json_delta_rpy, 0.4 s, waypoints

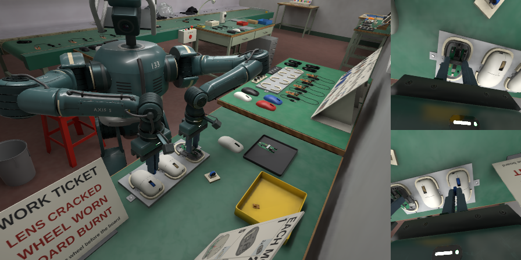R 444 -66 104, -1 -1 -100, 41 -91 1, 6. L 345 121 51, 0 0 -100, 41 -91 0, 29. Base. Camera 931 -212 601, -71 41 -57, 46 89 7

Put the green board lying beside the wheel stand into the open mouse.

{"right": {"position": {"x": -0.1, "y": 0.4, "z": -0.1}, "rotation": {"roll": 0.4, "pitch": 0.4, "yaw": -0.4}}, "left": {"position": {"x": 0.4, "y": 0.6, "z": -8.3}, "rotation": {"roll": -0.1, "pitch": -0.1, "yaw": -0.1}, "grip": 0.17}, "base": {"forward": 0.0, "left": -0.1, "turn_left": 0.0}}
